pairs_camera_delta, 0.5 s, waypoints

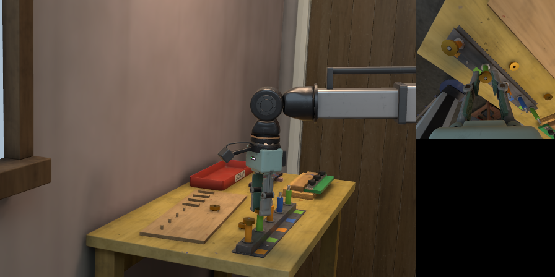R 116 150 1368, -5 98 17, -43 -17 88, 24. Camera 1220, 4 -99 -17

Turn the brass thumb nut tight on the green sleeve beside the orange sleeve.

rotation rx=-1.0 ry=+21.3 rz=+3.6 grip=-10
